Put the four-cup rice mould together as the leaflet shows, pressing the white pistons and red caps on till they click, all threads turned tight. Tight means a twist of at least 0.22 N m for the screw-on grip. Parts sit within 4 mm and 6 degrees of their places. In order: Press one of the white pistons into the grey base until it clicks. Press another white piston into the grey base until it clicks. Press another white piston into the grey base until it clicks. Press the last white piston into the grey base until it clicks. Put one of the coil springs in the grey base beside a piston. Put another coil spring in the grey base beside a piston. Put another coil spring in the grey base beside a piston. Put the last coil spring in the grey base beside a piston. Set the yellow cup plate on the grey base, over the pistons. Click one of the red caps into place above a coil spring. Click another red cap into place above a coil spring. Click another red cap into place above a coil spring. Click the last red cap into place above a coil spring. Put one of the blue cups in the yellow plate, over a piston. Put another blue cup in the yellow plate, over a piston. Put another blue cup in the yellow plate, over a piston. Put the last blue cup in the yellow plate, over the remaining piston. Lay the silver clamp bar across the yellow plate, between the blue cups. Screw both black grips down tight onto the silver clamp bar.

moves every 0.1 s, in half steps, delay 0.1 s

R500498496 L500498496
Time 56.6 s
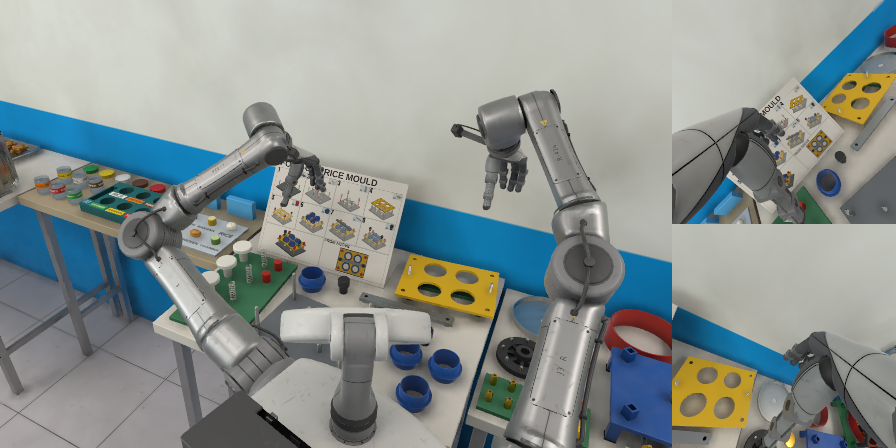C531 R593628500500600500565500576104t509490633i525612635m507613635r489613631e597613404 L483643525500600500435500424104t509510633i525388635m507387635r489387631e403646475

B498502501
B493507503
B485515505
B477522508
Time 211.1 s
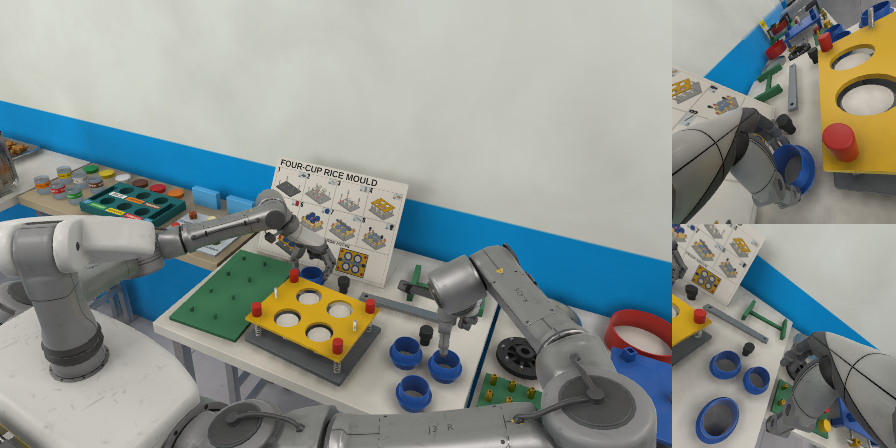C531 R560674435500600500552500585077t511505634i526597636m507598635r489543571e566607329 L488709530500600500400500500059t512489634i526414635m507413636r489456570e386667491

L499454497t501482498i499511499m500510498r500500497
L497428492t501482498r500500497
L495410487500502500500t501482498r500500497
L495404478t501481498r500500497
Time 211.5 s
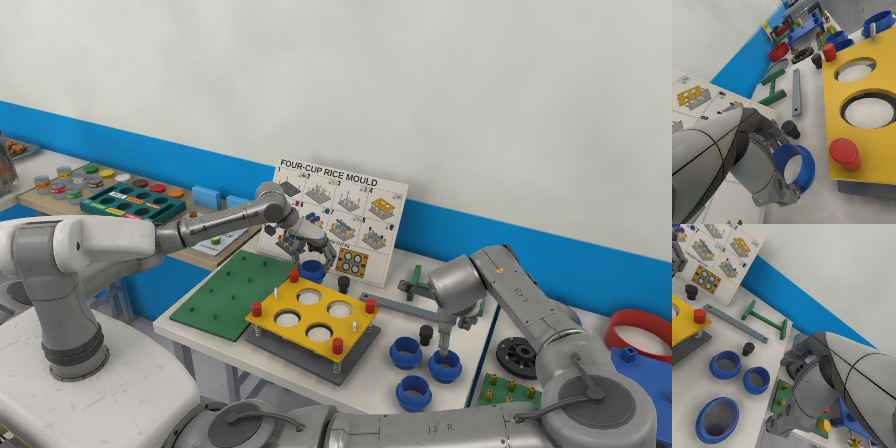C531 R560674435500600500552500585077t511505634i526597636m507598635r489543571e566607329 L488701529500600500400500500057t512487634i525415635m507414635r489456566e386663492

L498410463t501481498r500499497
L495422446t501481498r500499497
L497436429500502500500t501481498
L495464415t501481498r500499498e483492503
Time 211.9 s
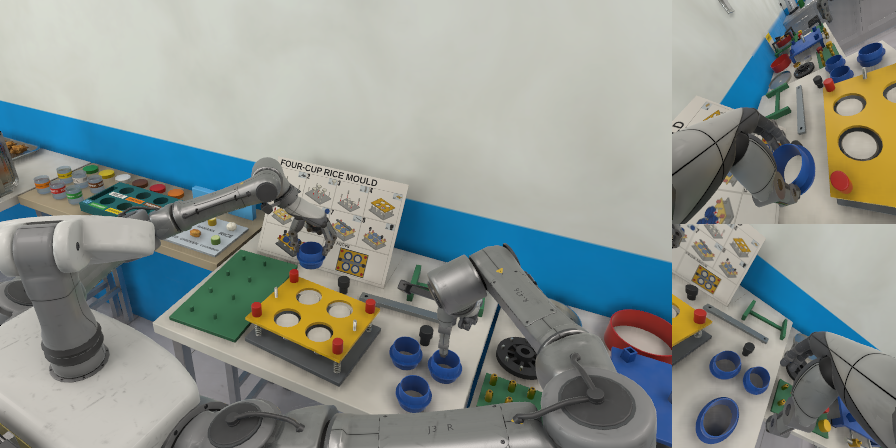C531 R560674435500600500552500585077t511505634i526597636m507598635r489543571e566607329 L488682522500600501400500500057t512487634i525415635m507414635r489456563e384656494

L494490408t501481498
L494518408497502501500t501481498r499499499
L495536420t501481498r499499499
L497544443498502499500t501481498
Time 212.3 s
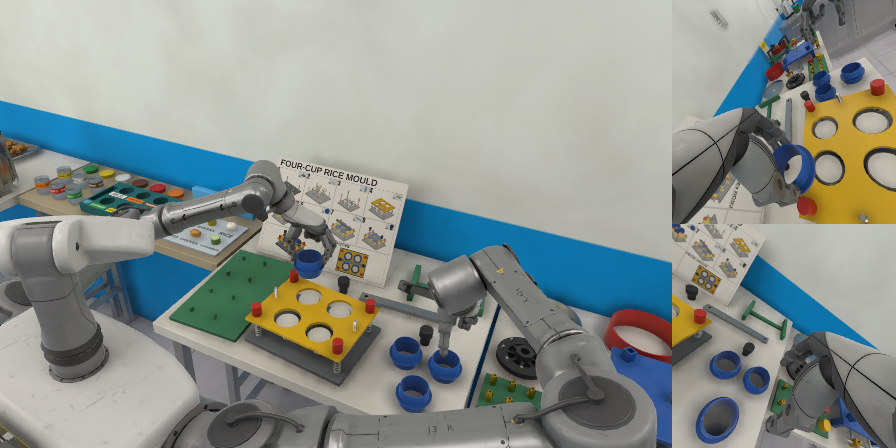C531 R560674435500600500552500585077t511505634i526597636m507598635r489543571e566607329 L487680501500600501400500501057t512487634i525415635m507414635r489454561e379659494

L496540467t500481498
L496524485t500481498
L498510495t500481498
Lt500481498
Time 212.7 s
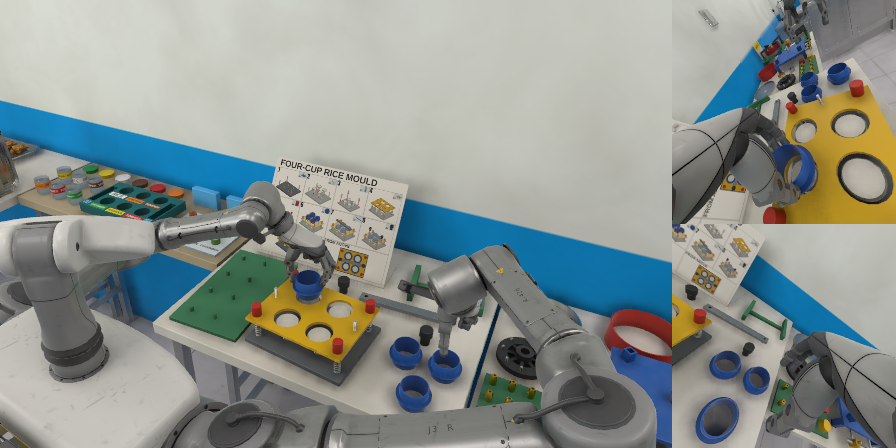C531 R560674435500600500552500585077t511505634i526597636m507598635r489543571e566607329 L487687495500600500400500502057t512487634i525415635m507414635r488454560e378663493

Lt500481498
Lt500481498
Lt500481498
Lt500481498
L497504501t500481498i500509499
L497508501t500481498
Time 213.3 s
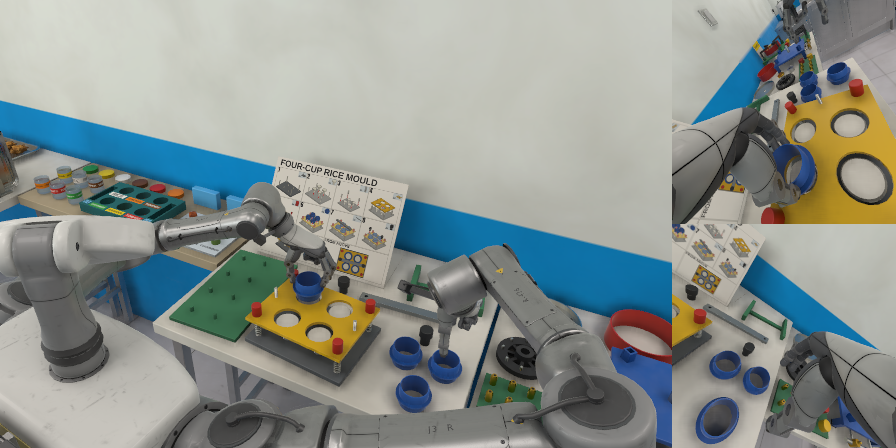C531 R560674435500600500552500585077t511505634i526597636m507598635r489543571e566607329 L487687495500600500400500502057t512487634i525415635m507414635r488454560e378663492

L498510499t500481498
L498508499t500481498
L498508499t500481498
L496508498t500481498
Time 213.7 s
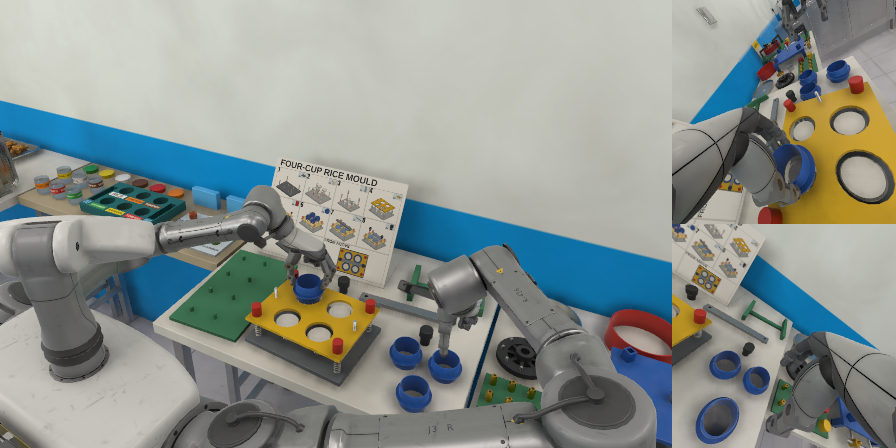C531 R560674435500600500552500585077t511505634i526597636m507598635r489543571e566607329 L487689495500600500400500502057t512487634i526415635m507414635r488454560e378664492

L496506498t500481498
Lt500481498
L498498499t500481498
Lt500481498
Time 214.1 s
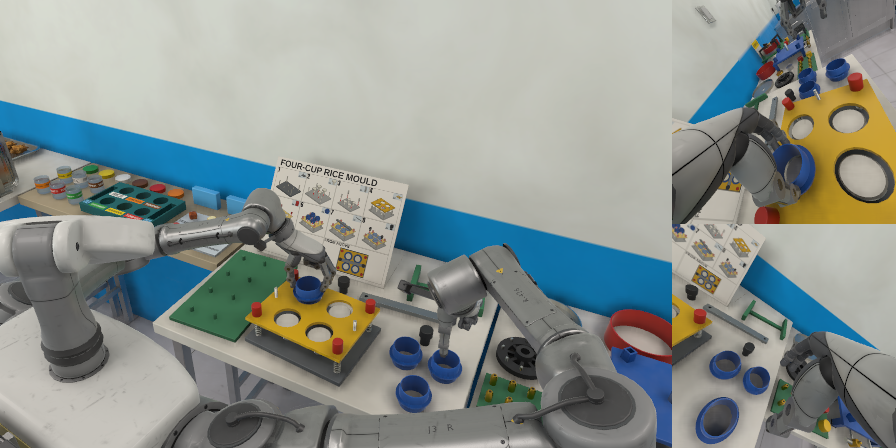C531 R560674435500600500552500585077t511505634i526597636m507598635r489543571e566607329 L487691495500600500400500502057t512487634i526415635m507414635r488454560e378665492

R495500502t500501500i500499500m500499500 L498498499t500481498
R488512516500496500500t500504500m500498500 L496506498t500481498
R478526536500490500500t500501500m500499500 L496514498t500486499i499507500m500507499
R466540555500486500500 L497518501t500495500i500502500m500502500
R461550566501484498500 L497516501t500501500i500499500m500499500
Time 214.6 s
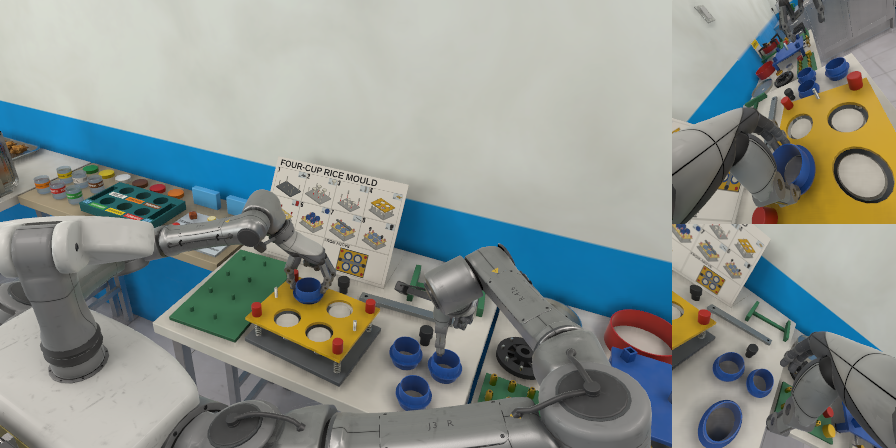C531 R557678440500600500548500588074t511507634i525596636m507596635r489543571e568609337 L487693495500600500400500502057t512488634i526415636m507414635r488454560e378667491

R457558568501482498500
R458560566502482501500 L496498498500498500500t500501500i500499500m500499500
R461562561502482501500 L496482498i500499500m500499500
R465562552503484499500 L494464499500496500500t500503500i500497500m500497500
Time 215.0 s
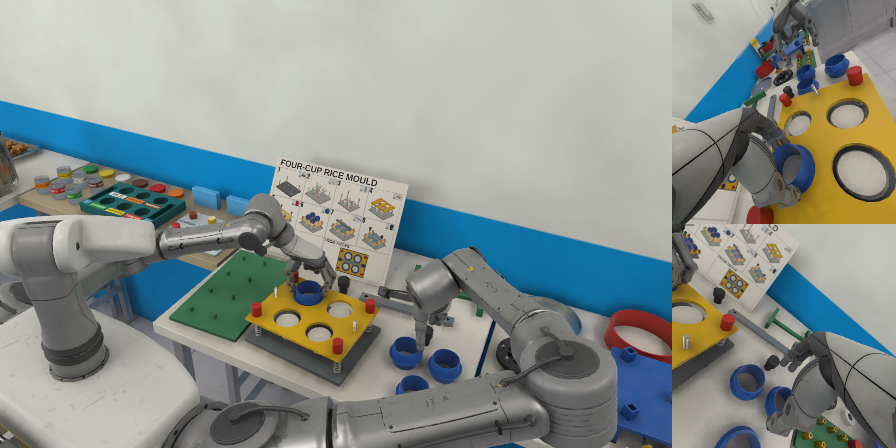C531 R550689453500600500538501593074t511506634i525596636m507596635r489543571e568614350 L487695495500600500400500502061t512489634i526413635m507412635r488454560e377667491

R476550535503488499500e496526549 L474450507500488500500t499505500i500493500m500493500r500501503
R487534518502492501500 L452448516500480500500t499503500m500494500r500501506
R493516505 L429450523500476500500i499496500r500501507
R496504500501498498500 L415454527500472500500r501501506
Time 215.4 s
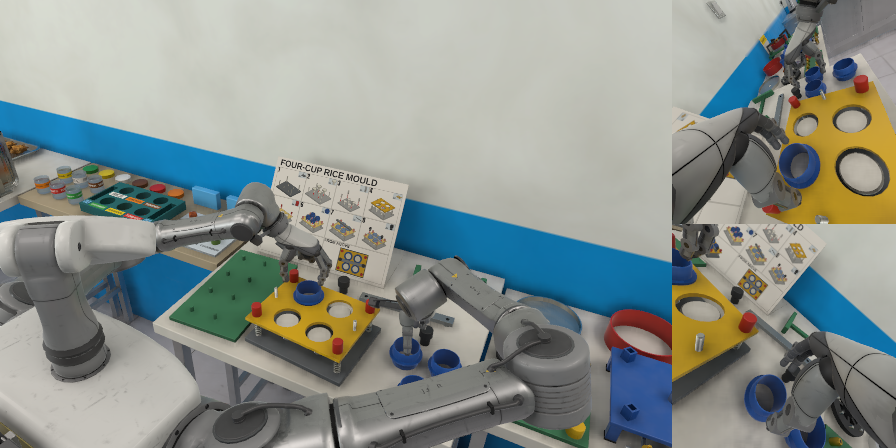C531 R545701462499600500528500596074t511506634i525596636m507596635r489543571e568620360 L481685498500600500400500491071t511493634i526406636m507406635r488455564e370662493

L408462533500472500500t500499500r501501505
L407468535500472500500r501501504
L405474534499472502500
L405476534499470502500
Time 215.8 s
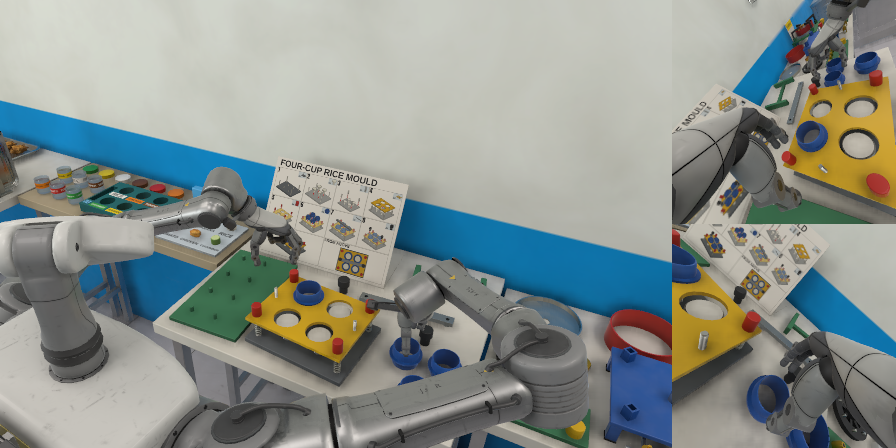C531 R545701462500600500528500596074t511506634i525596636m507596635r489543571e568620360 L461677505501600501405501470071t511493634i526406636m507406635r490456570e352658491

L405478534499470502500
R499498497 L404480533499472502500
L404484533500472500500
L405488534500472500500
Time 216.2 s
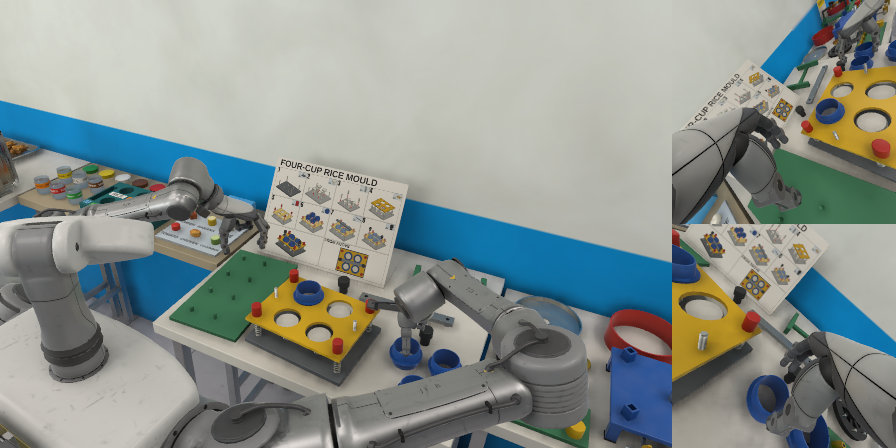C531 R545701462500600500528500596074t511506634i525596636m507596635r489543571e568620360 L441673512500600500413500450071t512493634i526406636m507406635r490456571e334653486

L407494535499472502500
L413498531501474503500
L436506522501480503500
L461512512500486500500
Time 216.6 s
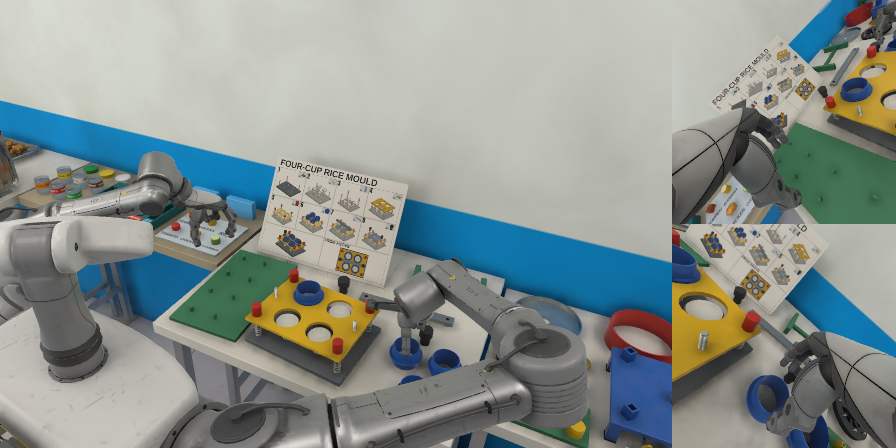C531 R545701462500600500528500596074t511506634i525596636m507596635r489543571e568620360 L424672519500600500423500436071t512493634i526406636m507406635r490456571e322649480

L482510505
L496502500
hold
hold
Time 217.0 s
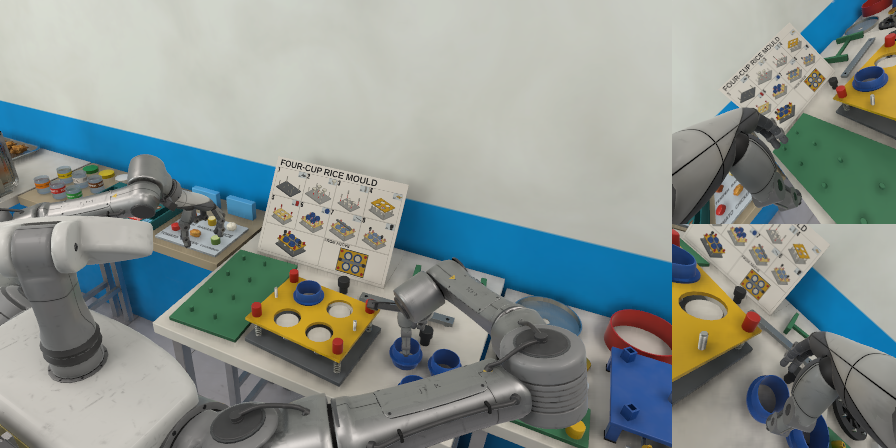C531 R545701462500600500528500596074t511506634i525596636m507596635r489543571e568620360 L419674521501600500428500431071t512493634i526406636m507406635r490456571e318648477

hold
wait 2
R502498496 L502498496
hold
hold
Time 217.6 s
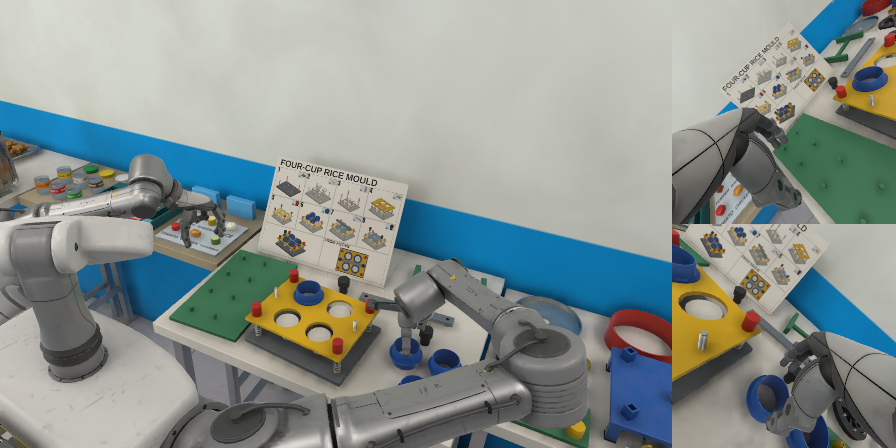C531 R545701461500600500528500596074t511506634i525596636m507596635r489543571e568620360 L419674520500600500427500431071t512493634i526406636m507406635r490456571e318648478

hold
R499514497
R499528497t500501500i500499500m500498500
R499532497t501505500i500496500m500495500 L499498497
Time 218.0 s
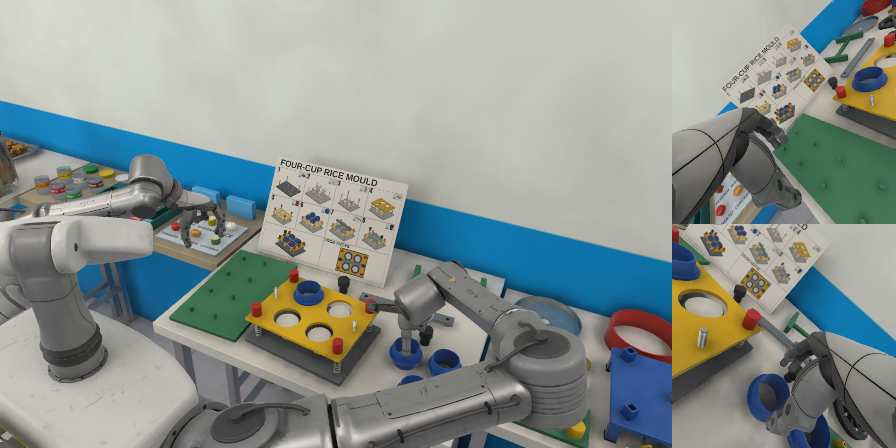C531 R545704461500600500528500596074t511506634i525596636m507596635r489543571e568622361 L419674520500600500427500431071t512493634i526406636m507406635r490456571e318648478

R501526498i500496500
R499520497t501505500i500496500m500495500
R499512497t501504500i500496500m500495500
R498504499500502500500t501504500i500496500m500495500
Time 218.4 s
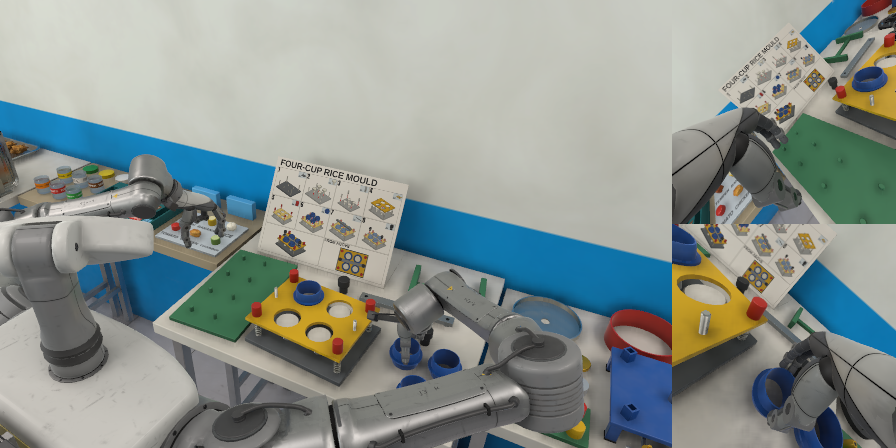C531 R545709461500600500528500596064t512511634i525592636m507591635r489543571e568624362 L419674520500600500427500431071t512493634i526406636m507406635r490456571e318648477

Rt501504500i500495500m500495500
R499498497500502500500t500499500i500495500m501500500
R499498497500502500500i500495500m500501500
R499498497500502500500t500504500i500499500m500498500
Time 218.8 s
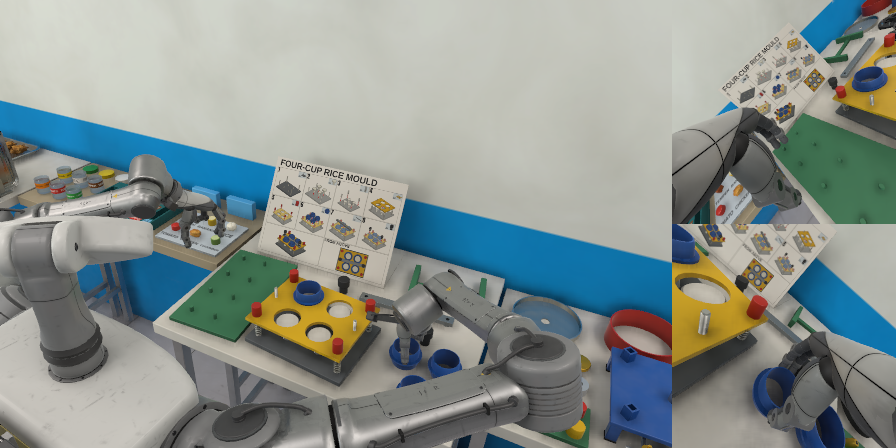C531 R545709461500600500529500596061t512511634i526587636m507588635r489543571e568624362 L419674520500600500427500431071t512493634i526406636m507406635r490456571e318648477

R499494497500502500500t501513499i500497499m500494499r500500498
R499472497t502520498i499494499m500491498r500500497
R496446500500502500500t501519498i499492499r500500497
R486420506t501519498i499490499m500490498r500500497
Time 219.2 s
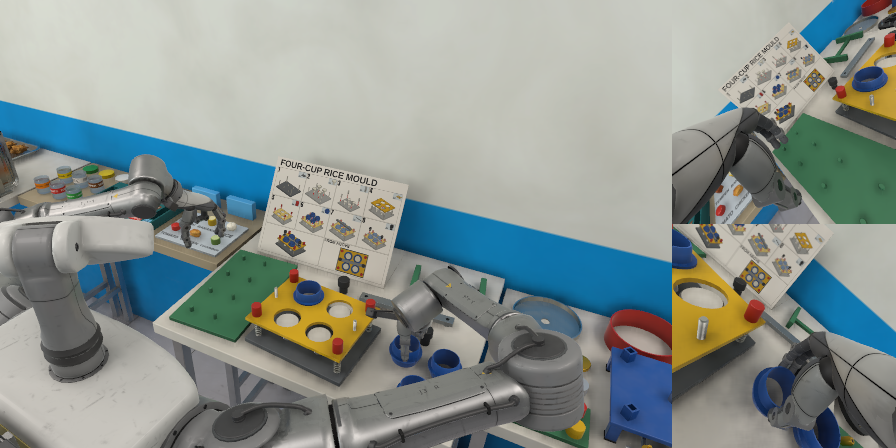C531 R545705461500600500530500595057t513514634i526587635m507587635r489544569e568623362 L419674520500600500427500431071t512493634i526406636m507406635r490456571e318648477

R473404514500502500500t501518498r500500497
R458402522500504500500t501518497r500500497
R443412530t501518497r500501497
R429428541500502500500t501518497r500501497e474464561
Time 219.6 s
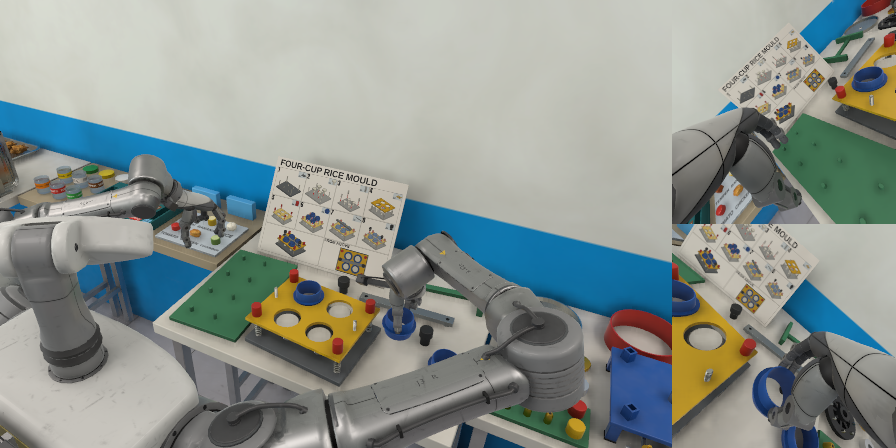C531 R537684466500600500533500595057t513514634i526587635m507587635r489544565e565613365 L419674520500600500427500431071t512493634i526406636m507406635r490456571e318648477

R419444547500502500500t501518498r500501497e468468574
R411462550500502500500t501518498r500501497e461478583
R406482550500504500500t501518498
R411510550t501519498r500501498
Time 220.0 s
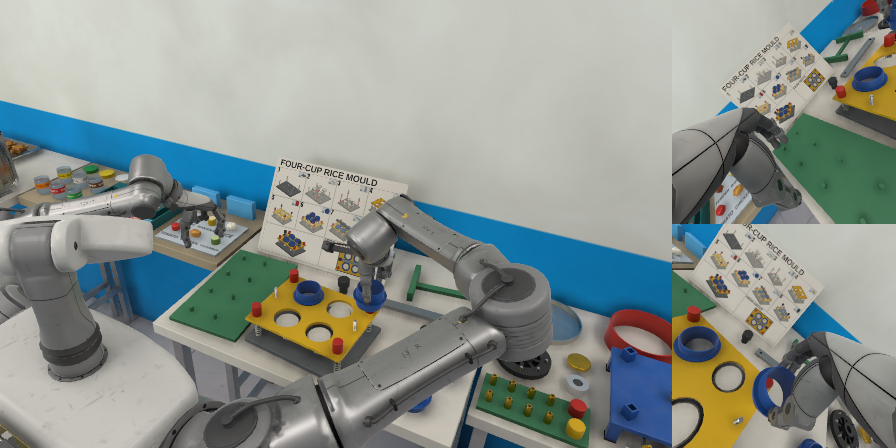C531 R518676477500600500535500594057t513514634i526587635m507587635r489545561e557608381 L419674520500600500427500431071t512493634i526406636m507406635r490456571e318648477

R421536543t501519498i499491499r500501499
R448550528502502501500t501519498r500501499
R475550510t501519498
R494534499t501519497
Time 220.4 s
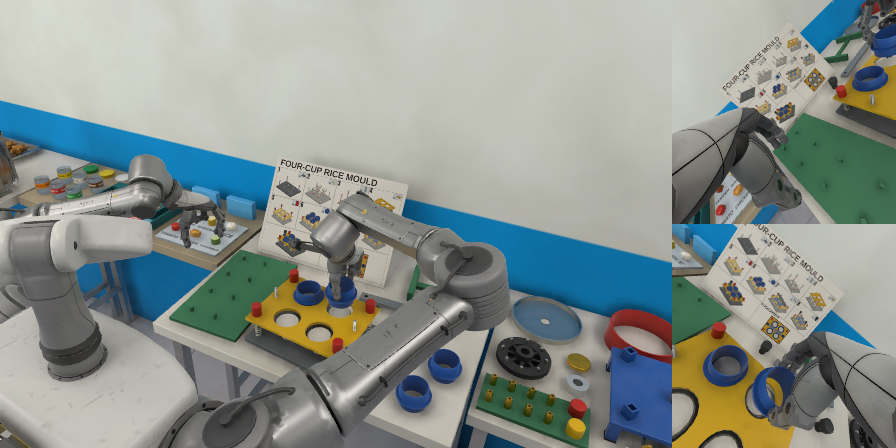C531 R506685484500600500536500593057t513514634i526587635m507587635r489546560e551612394 L419674521500600500427500431071t512493634i526406636m507406635r490456571e318648478

R499514497t501519497
Rt501519497
Rt501518498
Rt501518498
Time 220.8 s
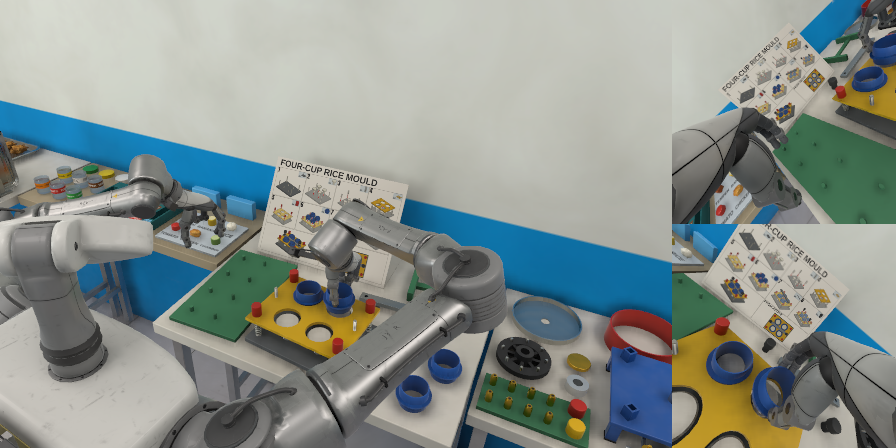C531 R506687484500600500536500593057t513514634i526587635m507587635r489546560e551613395 L419674520500600500427500431071t512493634i526406636m507406635r490456571e318648477

Rt501518498
Rt501519498
Rt501519498
R502498496t501519498
R503498495t501519497
Rt501519497
Rt501519497
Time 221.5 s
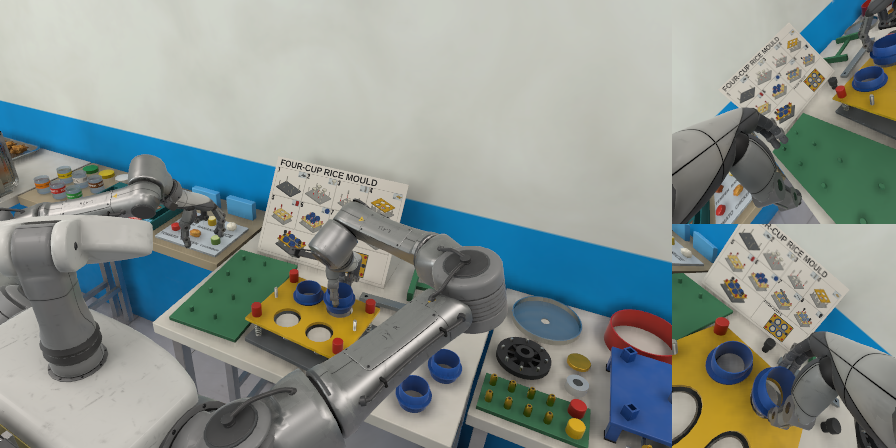C531 R506687484499600500536500593057t513514634i526587635m507587635r489546560e551613394 L419674520500600500427500431071t512493634i526406636m507406635r490456571e318648477

Rt501518498
Rt501518498
R502500496t501518498
R503506495t501519498
R504510493t501519498
R503508495t501519497
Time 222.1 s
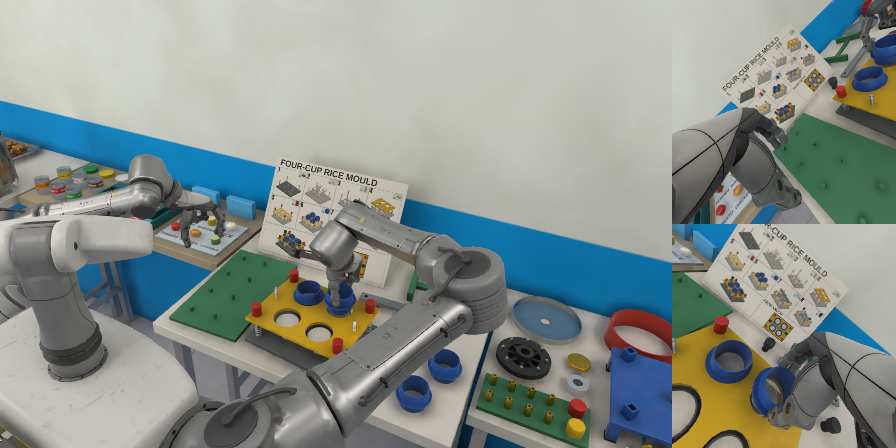C531 R506688484500600500536500593057t513514634i526587635m507587635r489546560e551614394 L419674520500600500427500431071t512493634i526406636m507406635r490456571e318648477

R502508496t501519497
R501510498t501519497
R499508497t501518498
Rt501518498
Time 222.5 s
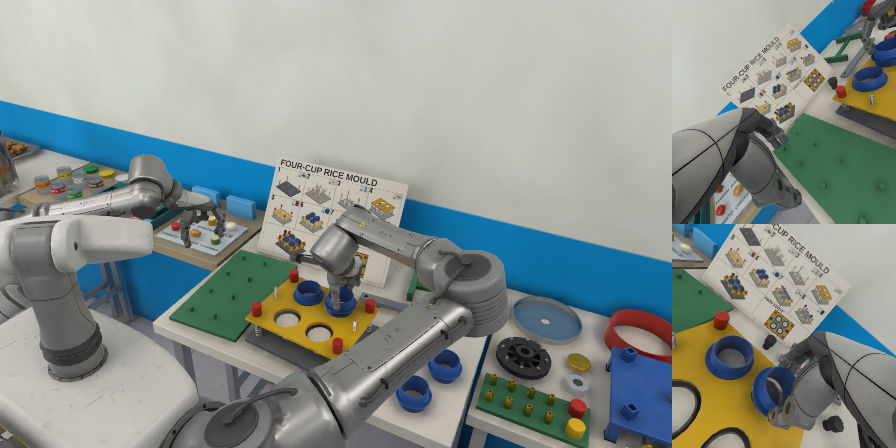C531 R507691484499600500536500593057t513514634i526587635m507587635r489546560e552615395 L419674520500600500427500431071t512493634i526406636m507406635r490456571e318648477

Rt501518498
Rt501519498
Rt501519498
R501502498t501519498
R501510498t501519497
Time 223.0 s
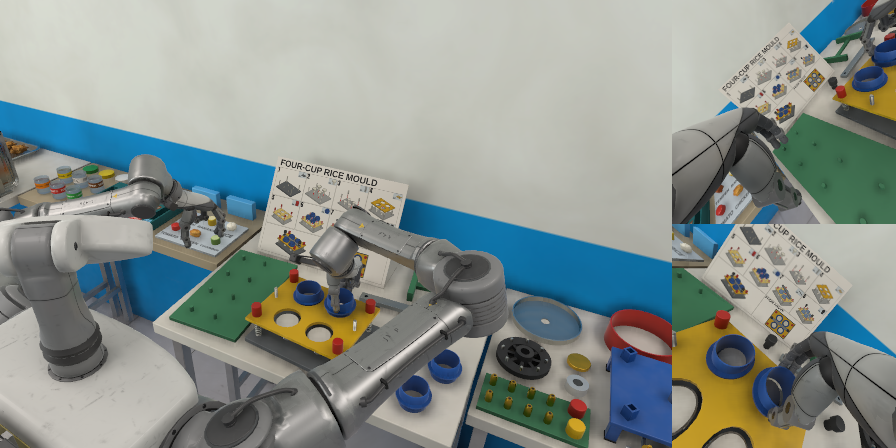C531 R507691483499600500536500593057t513514634i526587635m507587635r489546560e552615395 L419674520500600500427500431071t512493634i526406636m507406635r490456571e318648477

R502516496t501509499i499496500m500495499
R502516496t500499500i500499500m500499500
R499512497i500501500m500501500
hold
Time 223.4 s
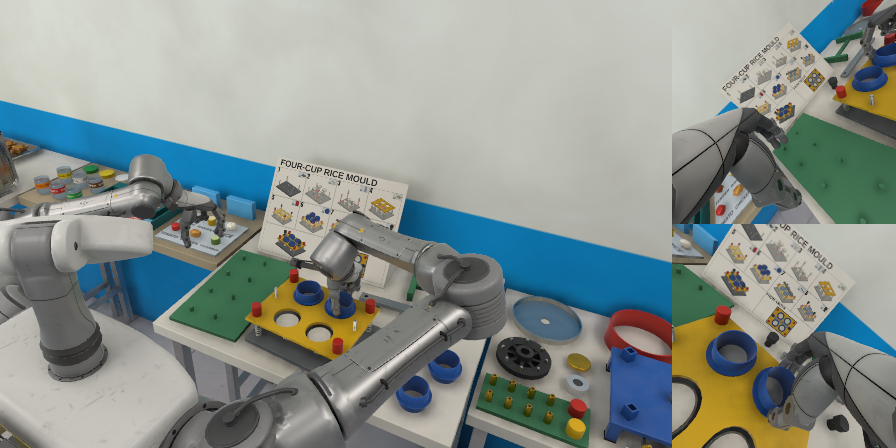C531 R507694484499600500536500593060t512512634i526588635m507588635r489546560e552617395 L419674520500600500427500431071t512493634i526406636m507406635r490456571e318648477

R500492496500498500500
R502474496t500499500i500501500m500501500
R512462490500500500500t499496500i500504500m500504500
R529460481500502500500t499492500i500508500m500508500r500498505
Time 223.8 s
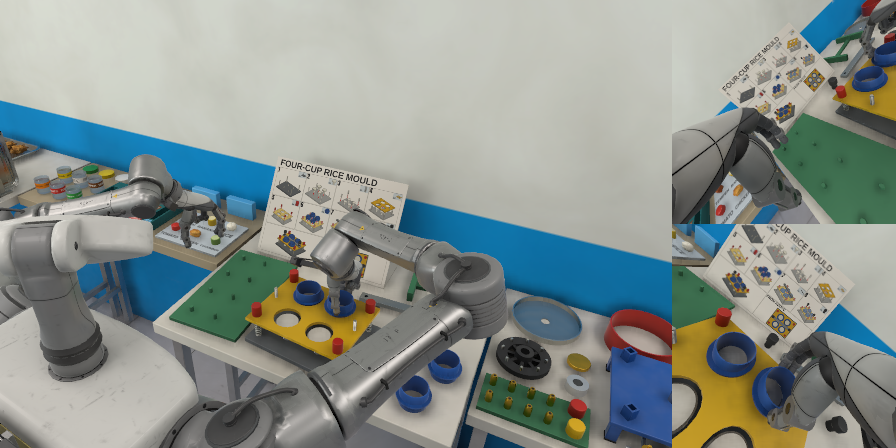C531 R508690483500600500535500594063t512511634i526590635m507589635r489546560e552615394 L419674520500600500427500431071t512493634i526406636m507406635r490456571e318648477

R553466468500502500500t499494500
R577478458500504500500r500499507
R586490451500504500500r500499506e534490432
R589498450500504500500r500499506e533496429
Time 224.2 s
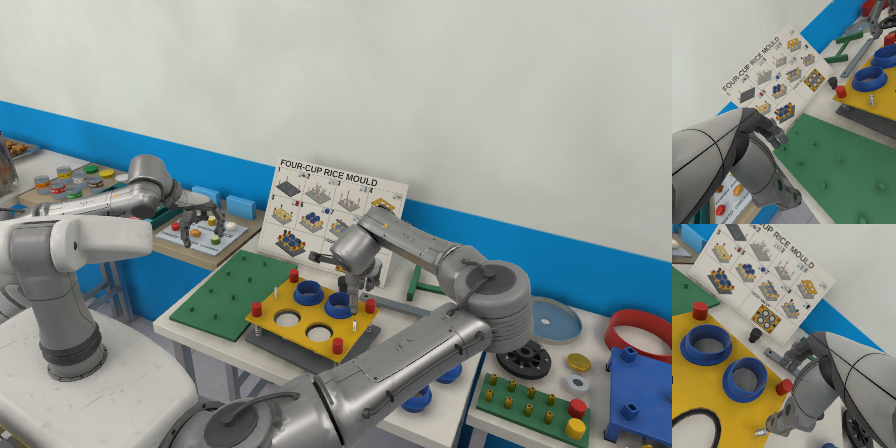C531 R522686475500600500538500593075t511505634i526596635m507596635r489544567e559612381 L419674520500600500427500431071t512493634i526406636m507406635r490456571e318648477

R589502450500504500500
R587510449500504500500t500501500
R586514451500504500500
R586518451500504500500
